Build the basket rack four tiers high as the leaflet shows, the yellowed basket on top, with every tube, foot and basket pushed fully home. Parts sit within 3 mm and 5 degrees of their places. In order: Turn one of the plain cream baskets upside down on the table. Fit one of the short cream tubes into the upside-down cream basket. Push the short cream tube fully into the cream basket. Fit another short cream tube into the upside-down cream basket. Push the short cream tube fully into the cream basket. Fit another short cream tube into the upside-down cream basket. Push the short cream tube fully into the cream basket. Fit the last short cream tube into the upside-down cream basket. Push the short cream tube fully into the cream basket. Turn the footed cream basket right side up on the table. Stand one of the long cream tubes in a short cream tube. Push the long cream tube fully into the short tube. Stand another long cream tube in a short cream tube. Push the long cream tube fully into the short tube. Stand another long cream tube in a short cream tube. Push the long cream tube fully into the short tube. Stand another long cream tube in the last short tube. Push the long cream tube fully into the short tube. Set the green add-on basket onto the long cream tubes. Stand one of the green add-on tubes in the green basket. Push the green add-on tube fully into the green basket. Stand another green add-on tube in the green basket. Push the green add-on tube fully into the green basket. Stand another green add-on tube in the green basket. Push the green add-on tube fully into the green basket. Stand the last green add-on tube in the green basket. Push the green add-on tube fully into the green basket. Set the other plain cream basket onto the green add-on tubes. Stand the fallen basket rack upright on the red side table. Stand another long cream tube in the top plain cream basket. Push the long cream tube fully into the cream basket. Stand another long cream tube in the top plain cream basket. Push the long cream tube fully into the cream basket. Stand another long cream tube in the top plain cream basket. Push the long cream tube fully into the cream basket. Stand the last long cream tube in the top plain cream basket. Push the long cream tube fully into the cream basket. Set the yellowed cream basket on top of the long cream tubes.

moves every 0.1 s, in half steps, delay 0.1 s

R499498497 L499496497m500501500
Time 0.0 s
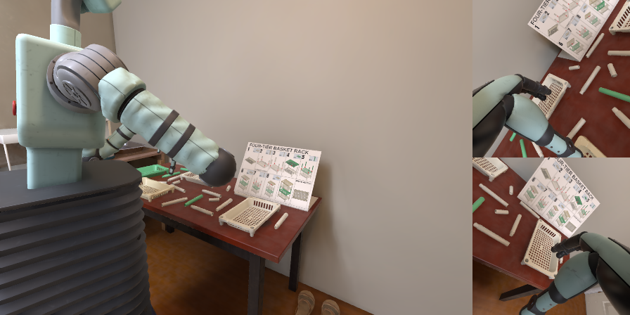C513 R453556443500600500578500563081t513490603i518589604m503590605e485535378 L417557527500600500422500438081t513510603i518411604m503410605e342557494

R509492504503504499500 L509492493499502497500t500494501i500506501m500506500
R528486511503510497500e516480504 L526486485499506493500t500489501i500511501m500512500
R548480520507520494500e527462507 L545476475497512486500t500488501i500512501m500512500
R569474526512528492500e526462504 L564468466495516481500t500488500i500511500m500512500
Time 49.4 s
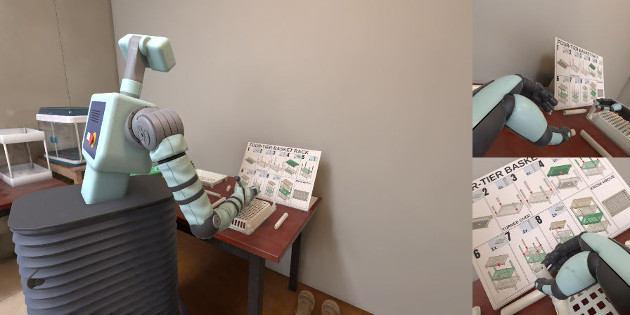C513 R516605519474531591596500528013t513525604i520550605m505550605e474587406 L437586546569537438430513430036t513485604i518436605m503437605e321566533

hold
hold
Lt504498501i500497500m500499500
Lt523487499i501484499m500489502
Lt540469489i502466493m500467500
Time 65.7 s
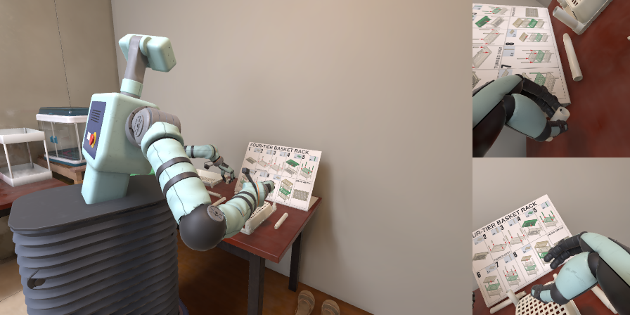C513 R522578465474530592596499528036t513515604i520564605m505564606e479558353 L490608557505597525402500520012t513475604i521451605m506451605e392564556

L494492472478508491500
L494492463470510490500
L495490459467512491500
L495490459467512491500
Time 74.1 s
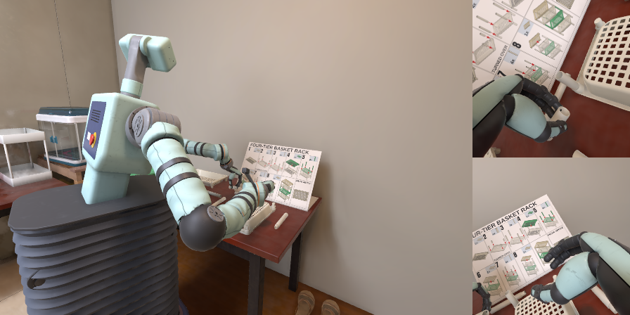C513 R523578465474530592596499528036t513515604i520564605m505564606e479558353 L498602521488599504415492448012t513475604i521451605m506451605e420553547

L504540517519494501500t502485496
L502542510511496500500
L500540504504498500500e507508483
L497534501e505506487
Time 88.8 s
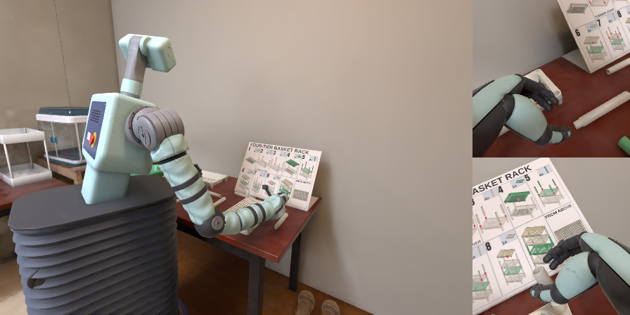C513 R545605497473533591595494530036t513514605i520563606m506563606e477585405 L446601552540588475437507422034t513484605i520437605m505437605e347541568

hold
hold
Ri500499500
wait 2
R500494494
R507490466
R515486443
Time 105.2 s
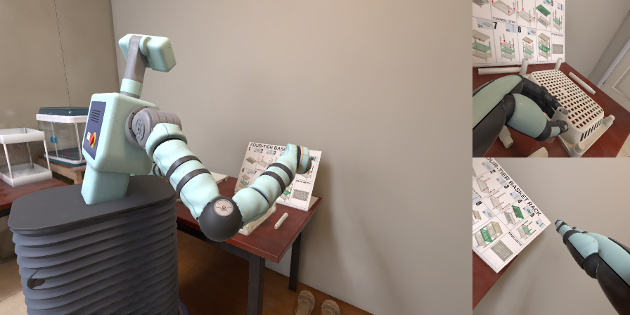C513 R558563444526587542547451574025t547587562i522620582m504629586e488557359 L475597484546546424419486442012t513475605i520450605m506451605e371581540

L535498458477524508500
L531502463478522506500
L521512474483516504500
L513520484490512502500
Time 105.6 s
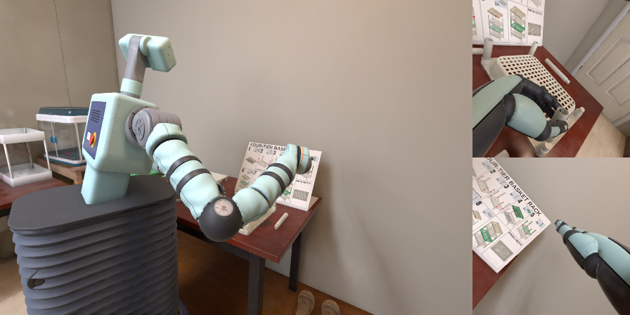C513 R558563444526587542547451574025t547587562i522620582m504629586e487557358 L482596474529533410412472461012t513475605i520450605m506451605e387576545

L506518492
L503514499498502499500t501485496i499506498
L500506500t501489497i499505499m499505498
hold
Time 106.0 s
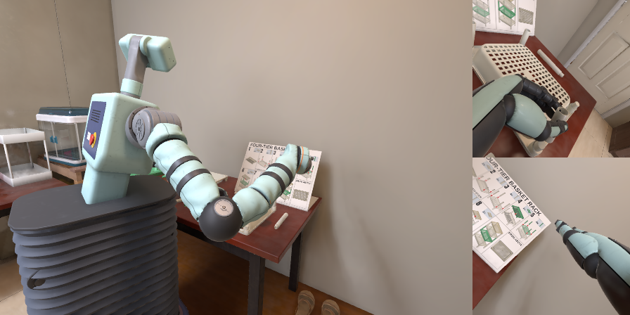C513 R558563443526587542547451574025t547587562i522620582m504629586e487557358 L485601471523529407411469468012t513475605i520450605m506451605e393573546

Li499506498
hold
hold
hold
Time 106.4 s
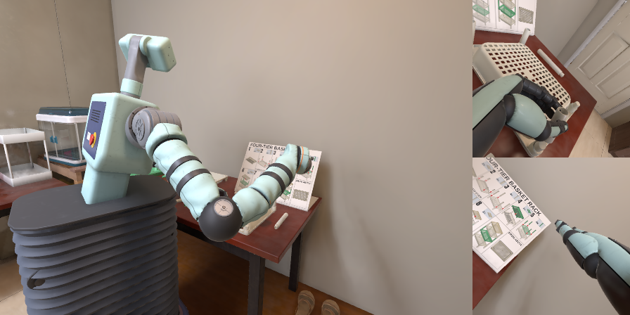C513 R558563443526587542547451574025t547587562i522620582m504629586e487557358 L485601471524529407411469468013t513476605i520450606m505451606e393573546

L496498500
L495498502
hold
hold
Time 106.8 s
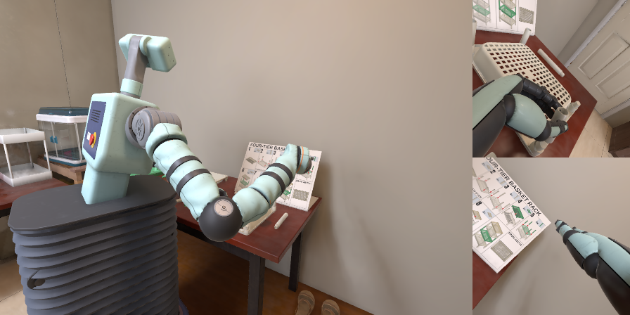C513 R558563443526587542547451574025t547587562i522620582m504629586e487557358 L484601472524529407411469468013t513476605i520450606m505451606e392573546

hold
L500502500502502501500
L500508500504504502500
L500508500504502502500
L498508499
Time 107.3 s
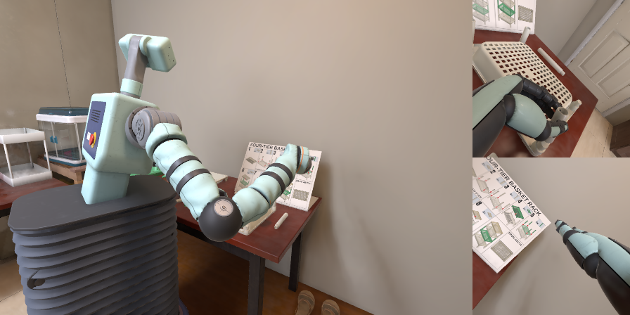C513 R558563443526587542547451574025t547587562i522620582m504629586e487557358 L484603471522530407410469469013t513476605i520450606m505451606e394572547

L494504498
L492500499
L492498499
L490498498501500498500
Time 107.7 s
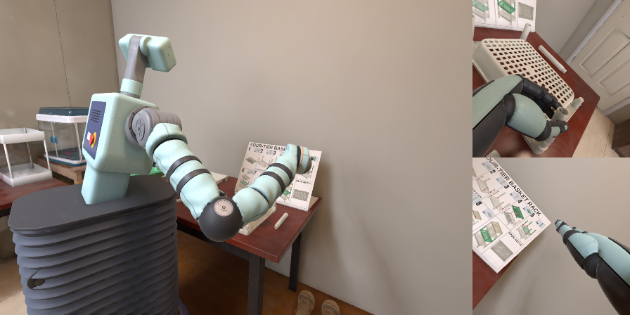C513 R558563443526587542547451574025t547587562i522620582m504629586e487557358 L484604471522531408410469468013t513476605i520450606m505451606e393573546

L488496497505500487500
L486496497509500473500
L484496496509500467500
L484496496511500468500t501487496m500506497
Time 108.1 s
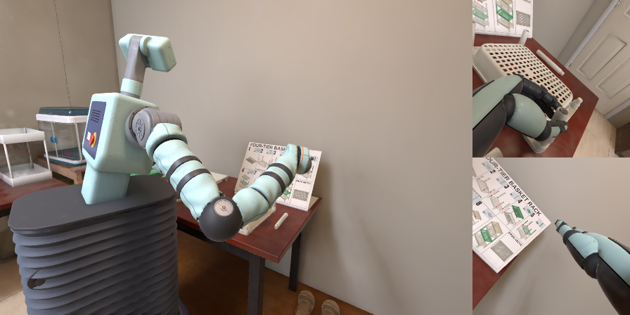C513 R558563444526587542547451574025t547587562i522620582m504629586e487557358 L482604471525532409408479467013t513475605i520450606m505451606e389576544

L485498494510500472500t501485496i499507498m500507497
L489500495508500475500t501487496i499506498m500506497
L493502497505500483500t500489497m500505498
L496502498501500492500
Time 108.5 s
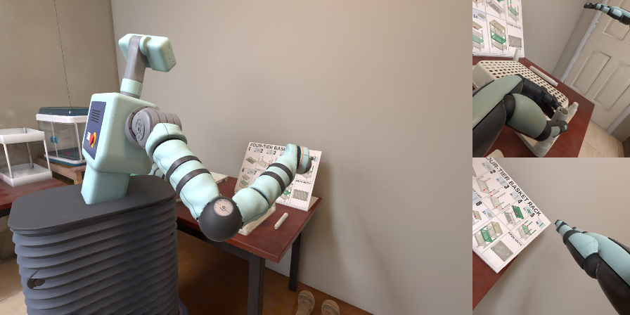C513 R558563443526587542547451574025t547587562i522620582m504629586e487557358 L480604470532533411406502467012t513475605i520450606m505451606e381581538

hold
hold
hold
R480506507500494500500 Lt500494499i500503499m500503499
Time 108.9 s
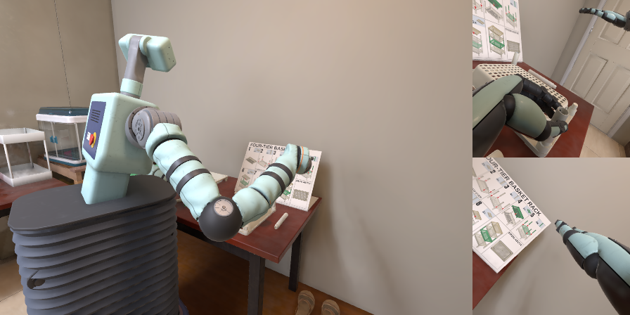C513 R558563443526587542547451574025t547587562i522620582m504629586e487557358 L480605470533533411406506467012t513475605i520450606m505451606e380582537

R460518514500488500500 Lt500499500i500501500m500501500
R441530521500484500500 Lt500501500i500499500m500499500
R426538528500480500500 Lt500501500i500498500m500498500
R419542529500478500500 Lt500502500i500497500m500497500
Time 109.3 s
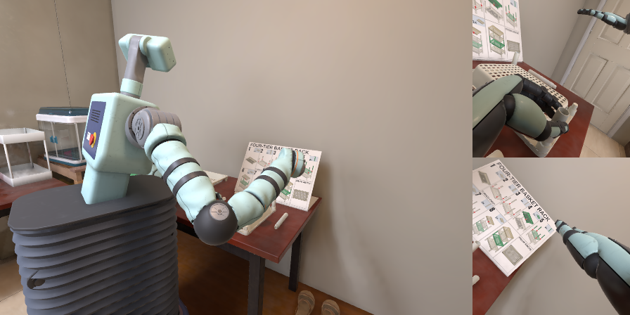C513 R551567446523587543541451577025t547587562i522620582m504629586e484559358 L480605470533533411406506467015t513477605i520449606m505450606e380582537

R418542531500478500500e469528502 L496496505t500502500i500497500m500497500
R418542531500476500500e472528506 L490492520501498498500t500507500i500491500m500490500
R418542531499476502500e474526506 L481488540499496497500t500508499i500490499m500489499
R418542531499478502500 L471482564495490496500t500505499
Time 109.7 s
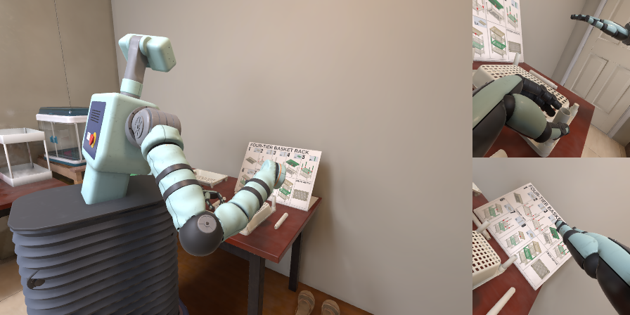C513 R533577453516587547527451583025t547587562i522620582m504629586e477565357 L479605472534533412406506466023t513480605i520444606m505445606e379582538

R418542531500478500500 L465478581493484495500i500496500
R419542529500476500500 L460476587492480492500
R421544530497476501500 L460474587490476492500
R421542530497478501500e478524517 L460474587490472492500
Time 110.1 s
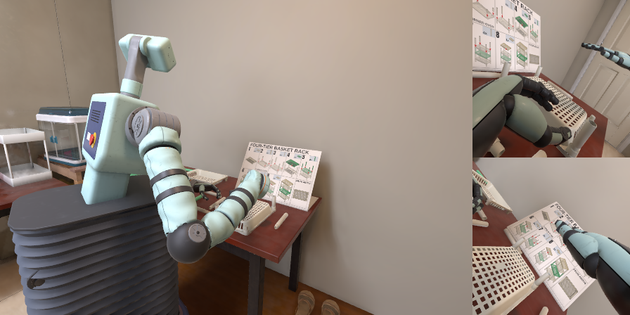C513 R515588460508587548513451586025t547587562i522620582m504629586e470570359 L472600488544528415411508456036t513485604i520436605m506437605e365579543

R421542530499478502500 L460474587490472492500
R421542530500476500500 L458474586492470492500
R421542530500476500500 L458474586494470493500
R423542529499478502500 L460474585497470492500
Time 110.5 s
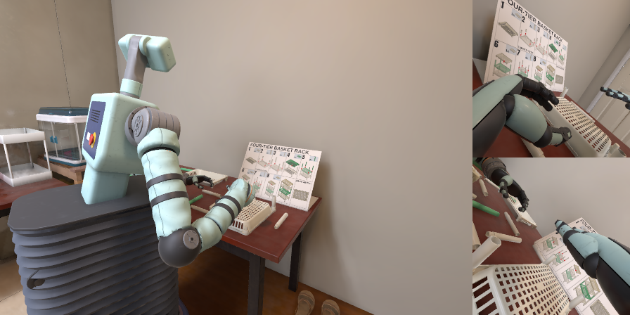C513 R497598467499588548498452588025t547587562i522620582m504629586e465575362 L464595508563521425422509438036t513485604i520436606m506436605e347578540

R428544527499480502500e479522524 L460474585497470492500
R439546522500482500500e477522523 L460474585498468495500
R452542517500486500500 L460472585500468496500
R470532509497492501500 L460472585502468494500
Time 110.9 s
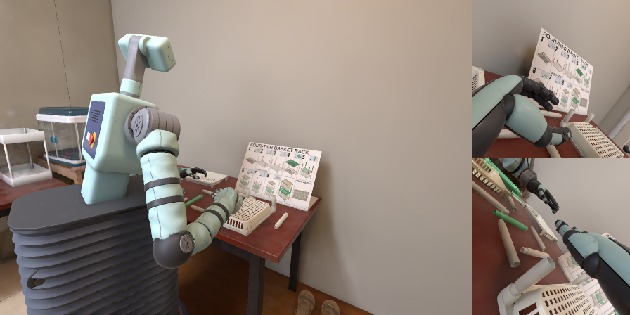C513 R481608473492588547484452586025t547587562i522620582m504629586e460580366 L455589528578517440438511422036t513485604i520436606m506436605e335576533

R483520504497496501500 L460472585504468495500
R493508501500498500500 L460472585505468498500
L460472585504470500500
L460472585507470499500
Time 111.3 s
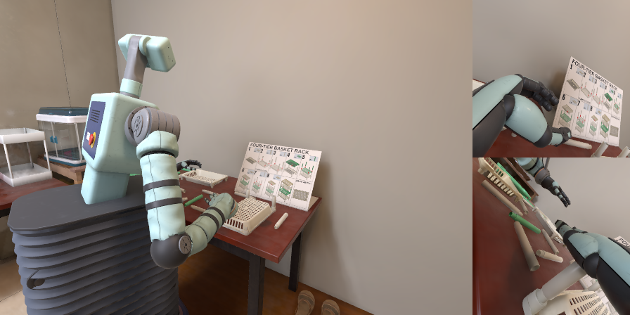C513 R477614474490588546481453586025t547587562i522620582m504629586e459581368 L446583550591517462460515410036t513485604i520436606m506436605e327575524

L463472584509470499500
L464474582508470501500
L467474575508472501500
L474480557508478501500e508510490
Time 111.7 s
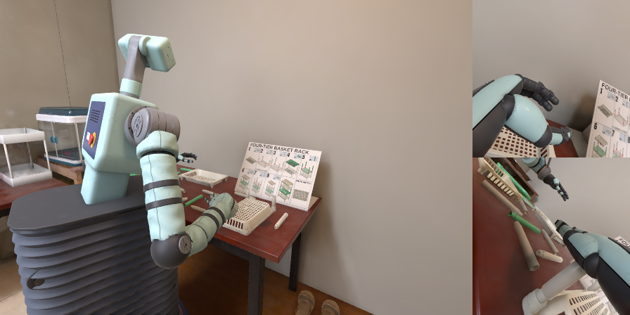C513 R477614474490588546481453586025t547587562i522620582m504629586e459581368 L439578567596519481477520405036t513485604i520436606m506436605e326576521

L483488536506486502500e506506496
L491492518502492501500e507506494
Le506504496
hold
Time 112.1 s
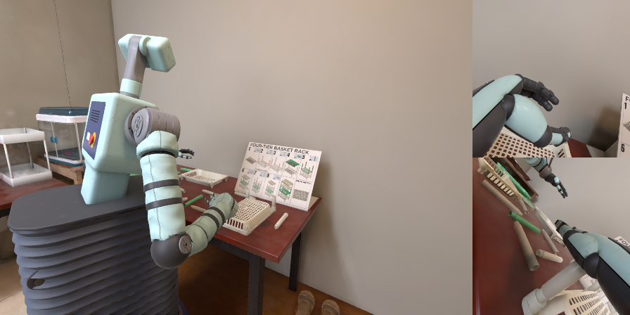C513 R477614474490588546481453586025t547587562i522620582m504629586e459581368 L435575576598521492487523404036t513485604i520436606m506436605e327577519

hold
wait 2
L501496498
L502496496
hold
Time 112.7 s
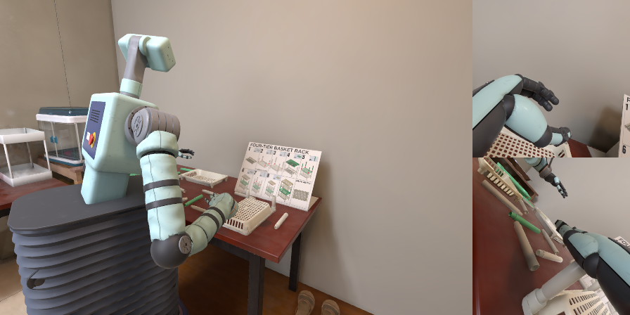C513 R477614474490588546481453586025t547587562i522620582m504629586e459581368 L435575576598520493488523403036t513485604i520436606m506436605e327578519

hold
hold
R499506497
R501514498
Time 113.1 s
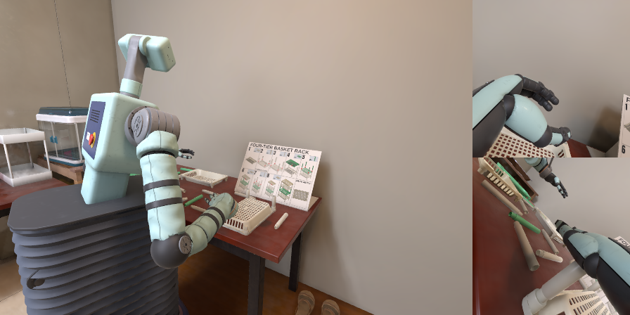C513 R477614474490588546481453586025t547587562i522620582m504629586e459581368 L435575576598520493488523403036t513485604i520436606m506436605e327578519

R501512498
R501508498
R501508498502500501500
R500510500
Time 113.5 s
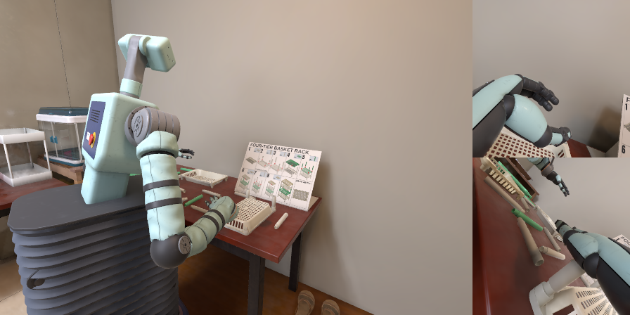C513 R477617474490588546481452586025t547587562i522620582m504629586e458582369 L435575576598520493488523403036t513485604i520436606m506436605e327578519

R500516500
R501520498
R500516500502500501500
R501516498502500501500
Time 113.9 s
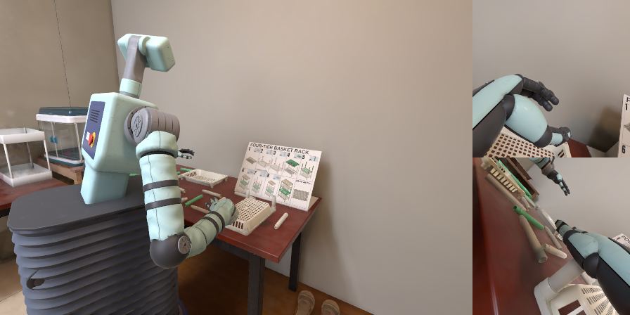C513 R477619474490588547481452586025t547587562i522620582m504629586e458582369 L435575576598520493488523403036t513485604i520436606m506436605e328578519

R501518498
R501520498
hold
R501520498504498502500
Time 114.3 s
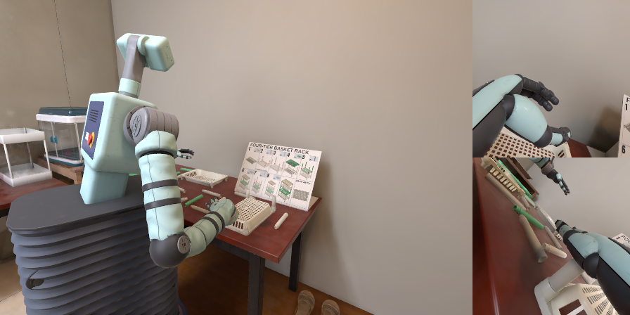C513 R477619474490588547481452586025t547587562i522620582m504629586e458582370 L435575576598520493488523403036t513485604i520436606m506436605e328578519

hold
hold
R502500496
R508476492504500500500e497496492
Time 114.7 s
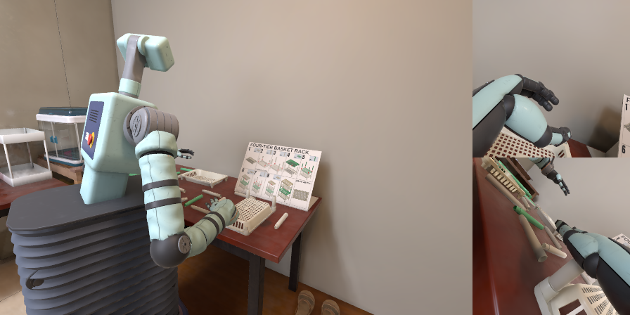C513 R477619474490588547481452586025t547587562i522620582m504629586e458582370 L435575576598520493488523403036t513485604i520436606m506436605e328578519

R521446487510502498500e503488482
R531420476511504494500e514476471
R542416467513504490500e516472466
R551420465514504488500e516472467
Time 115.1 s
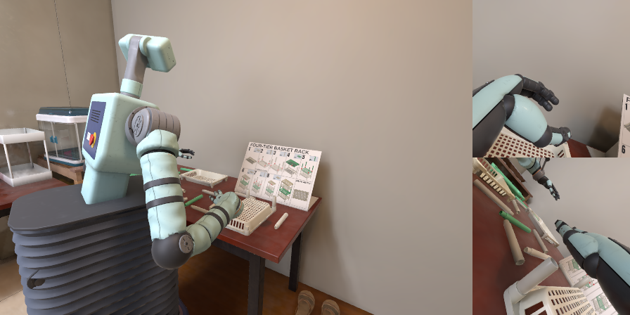C513 R483607470494585551480448583025t547587562i522620582m504629586e460579365 L435575576598520493488523403036t513485604i520436606m506436605e327578519

R558424465514506486500
R561424467517508485500
R561424467517508485500
R559424468517508485500
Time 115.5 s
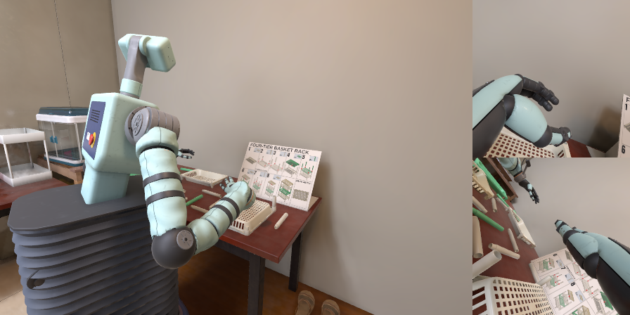C513 R499588462506578562479440577025t547587562i522620582m504629586e464572357 L435575576598520493488523403036t513485604i520436606m506436605e327578519

R559422472518510483500
R560422475518512483500
R560420480518512482500
R560420486518514482500
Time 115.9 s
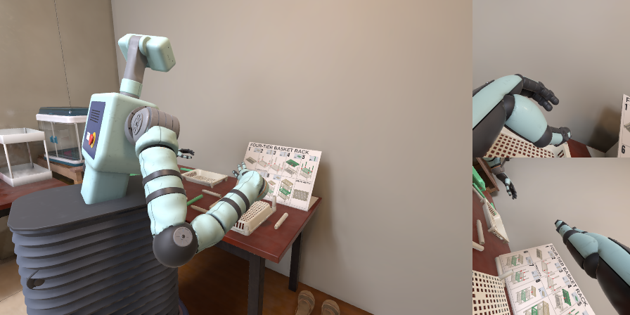C513 R511573457518570569477434572025t547587562i522620582m504629586e465570355 L435575576598520493488523403036t513485604i520436606m506436605e327578519

R559420494520516482500
R556420500521518481500
R554422511521520481500
R548426524522522483500
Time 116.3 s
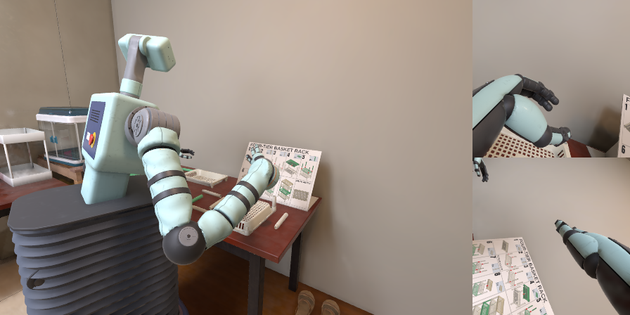C513 R526553458538553576476426563025t547587562i522620582m504629586e470572360 L435575576598520493488523403036t513485604i520436606m506436605e327578519

R538434539521524485500
R528444546521524487500e525524554
R518460540515518489500
R507474529510512491500
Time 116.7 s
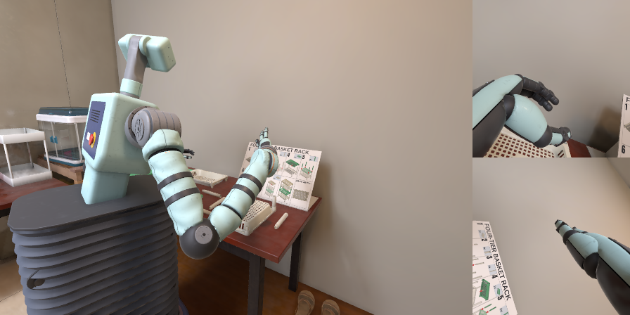C513 R534542466553539575479421557025t547587562i522620582m504629586e475575368 L435575576598520493488523403036t513485604i520436606m506436605e327578519

R500486515506506496500
hold
hold
hold
hold
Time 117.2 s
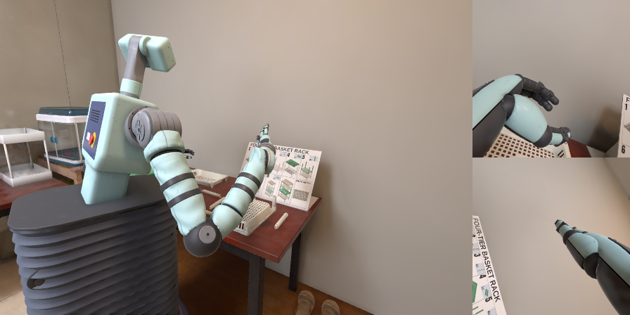C513 R534540469557535574479419555025t547587562i522620582m504629586e476577373 L435575576598520493488523403036t513485604i520436606m506436605e327578519

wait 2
R499498497
hold
R498498499
hold
B500499500
B504491500
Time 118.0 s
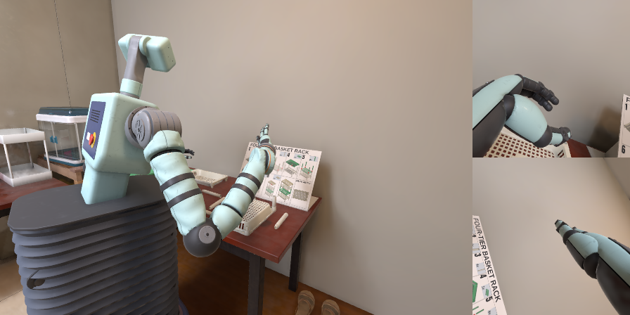C513 R534540468557536574479419555025t547587562i522620582m504629586e476577373 L435575576598520493488523403036t513485604i520436606m506436605e327578519

B510477500
B514467500
B514465500
B511472500
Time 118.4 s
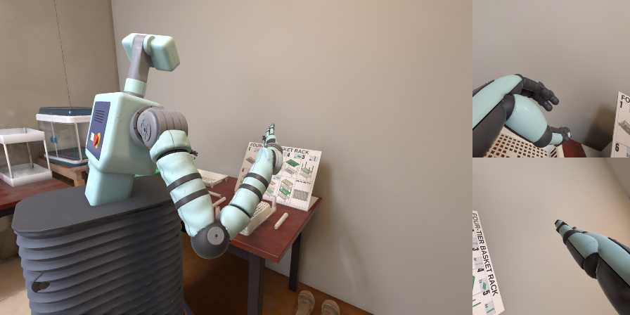C513 R542540465557536574479419555025t547587562i522620582m504629586e485577368 L443575572598520493488523403036t513485604i520436606m506436605e336578514

B506486500
hold
hold
hold
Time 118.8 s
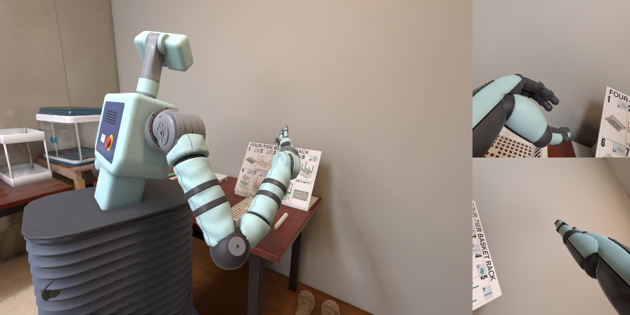C513 R549540460557535574478419555025t547587562i522620582m504629586e491577365 L450575568598520493488523403036t513485604i520436606m506436605e342578510

hold
hold
hold
hold
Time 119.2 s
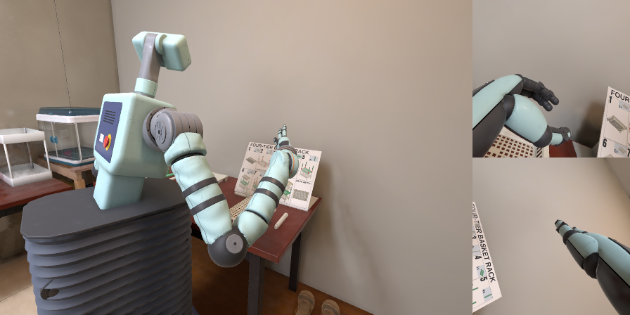C513 R550540460557536574479419555025t547587562i522620582m504629586e492577365 L451575568598520493488523403036t513485604i520436606m506436605e343578511

L494506504500498506500t500502500i500498499m500498500
L492516510498496516500t500508500i500492499m500492500
L488528514496494524500t500509500i500491500m500491500
L482536517496492531500
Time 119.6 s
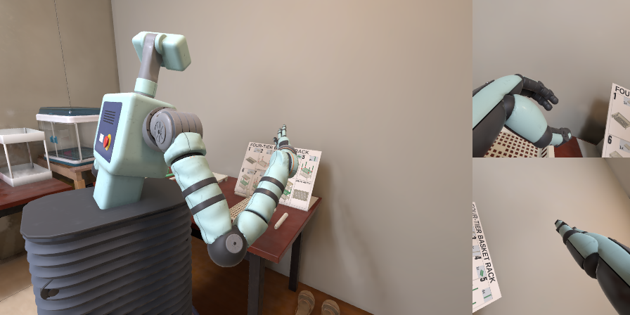C513 R549540460557536574479419555025t547587562i522620582m504629586e492577365 L450577569596526494488522403041t513487604i520434605m506434605e342577511

L478538517494490534500
L476536516494490536500
L472534515495492537500
L469534513496494535500
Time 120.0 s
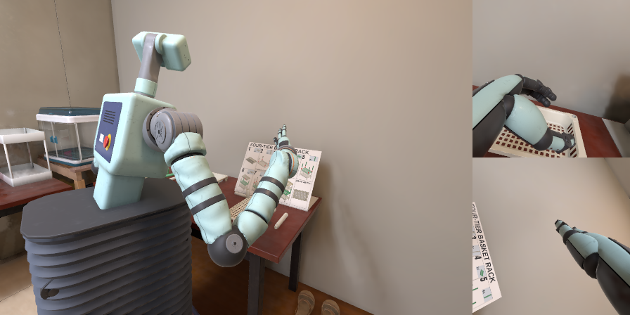C513 R550540460557536574479419555025t547587562i522620582m504629586e492577365 L445587573587549498490515402054t513494604i520427605m506427605e340575515

L467532512496492535500
L465530511496492535500
L461526510496494535500e490476528
L458522508495494537500e490474530
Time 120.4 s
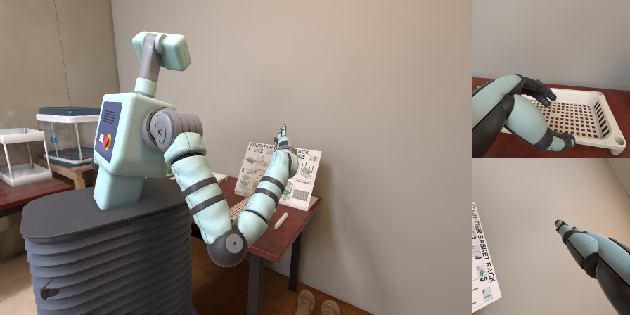C513 R550540460557536574479419555025t547587562i522620582m504629586e492577365 L438596576571570501492509401054t513494604i520427605m506427605e338571519

L456520508495494537500e492478525
L454518507498494536500e495478524
L454516507498494536500
L452512506498496536500
